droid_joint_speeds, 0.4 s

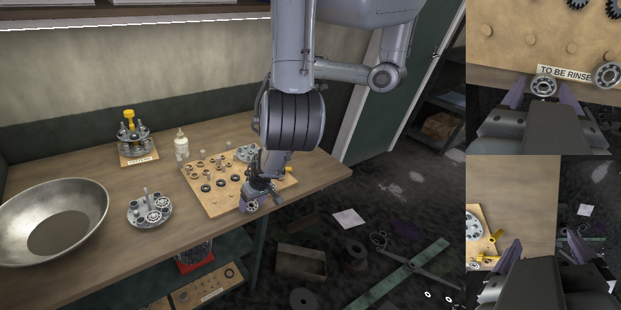R joints -19 -1 -5 108 69 -87 -65, 274 -281 1001, 0 0 -100, 0 -100 0, 94. L joints -40 29 -34 92 11 -35 27, 71 231 845, 18 -3 -98, -16 -99 0, 68. Torso joints 739. Base. Camera -345 695 1519, 60 -53 -60, -63 -77 4

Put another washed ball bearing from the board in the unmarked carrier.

[0.00, 0.00, 0.00, 0.00, 0.00, 0.00, 0.00, 0.00, 0.00, 0.00, 0.00, 0.00, 0.00, 0.01, 0.00, 0.67, 0.000, 0.000, 0.000, 0.000]
